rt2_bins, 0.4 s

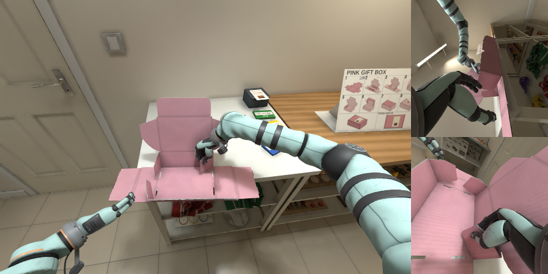R 517 -68 913, -22 1 -98, 58 81 -12, 0, tips 18 38 101, 17 47 104, 2 42 102. L 391 201 916, 81 -18 -56, -12 88 -45, 56, tips 13 -5 105, 18 -74 106, 3 -74 105. Base. Head -8 38. Camera 122 -11 1411, 73 -11 -68, -14 -99 1

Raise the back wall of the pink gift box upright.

0 128 128 128 128 128 128 255 128 128 128 128 128 128 128 128 128 156 118 166 149 180 111 121 128 119 127 128 134 127 128 132 127 128 128 128 128 128
